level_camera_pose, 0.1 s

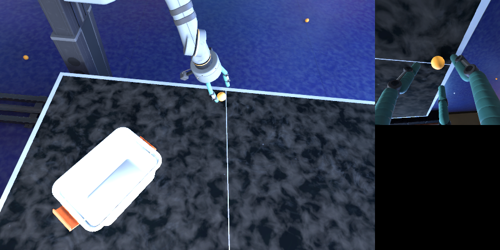R 169 741 616, 40 90 15, -72 21 66, 77. Camera 1582, 5 86 51, 100 -6 0
R542685404540590515428521566077

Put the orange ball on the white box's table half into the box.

R544688405
